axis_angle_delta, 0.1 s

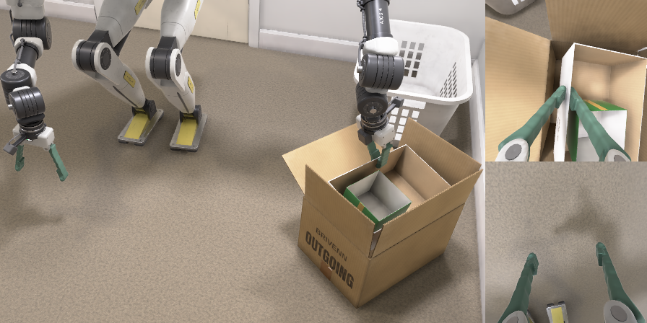R 499 -208 192, 0 -12 -99, 0 -99 12, 124. L 367 765 281, -20 25 -95, 76 65 1, 1. Camera 1455 588 1176, -74 -14 -66, -19 98 0

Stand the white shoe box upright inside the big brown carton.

right position: 0.0 0.0 0.0
left position: 0.3 0.2 -5.0; rotation: -0.08 0.94 -0.32 0.3; gripper: 0.0
